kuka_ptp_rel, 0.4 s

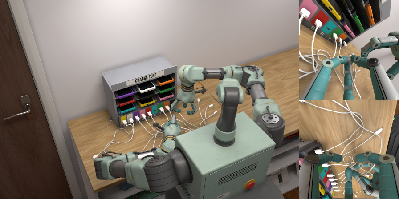R joints 83 33 -82 104 119 -112 -36, 501 -132 114, 5 5 -100, -79 61 -1, 36, tips 0 -26 133, 23 12 133, -23 12 133. L joints 53 24 -98 120 -11 -79 -74, 489 -68 89, 83 -54 -14, 8 -15 99, 3, tips 0 12 146, 6 -6 144, -4 -6 144. Torso joints 391. Base. Camera -544 495 1253, 69 -30 -66, -42 -91 -3

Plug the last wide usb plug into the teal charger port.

R: PTP_REL {A1 -1.48, A2 -2.99, A3 -0.41, A4 -8.69, A5 -0.43, A6 -0.91, A7 -5.17}
R: GRIP(48.5)
R: SET_thumb({thumb_x 0.0, thumb_y -0.1, thumb_z -1.8})
R: SET_middle({middle_x 0.3, middle_y -0.2, middle_z -1.0})
L: PTP_REL {A1 -9.19, A2 -8.60, A3 9.66, A4 -11.15, A5 -1.35, A6 -14.77, A7 5.52}
L: GRIP(46.2)
